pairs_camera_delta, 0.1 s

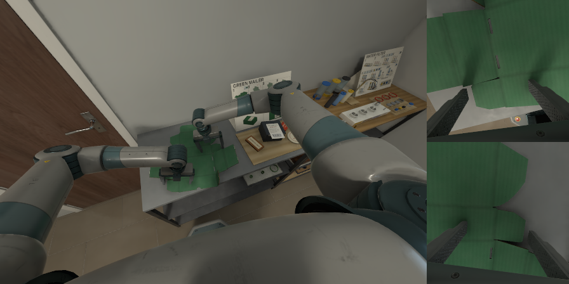R -8 37 845, 19 55 81, 98 -19 -10, 119. L -184 203 726, -20 58 79, 98 4 22, 118. Base. Head -14 54. Camera 736, 0 -58 -81

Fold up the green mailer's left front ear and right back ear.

R: position x=+4 y=+11 z=+12 rotation rx=-1.1 ry=-5.7 rz=+4.1 grip=+1 | L: position x=-4 y=+8 z=+12 rotation rx=+0.4 ry=+6.1 rz=-4.4 grip=+2 | base forward=+0 left=+0 turn_left=+0.0
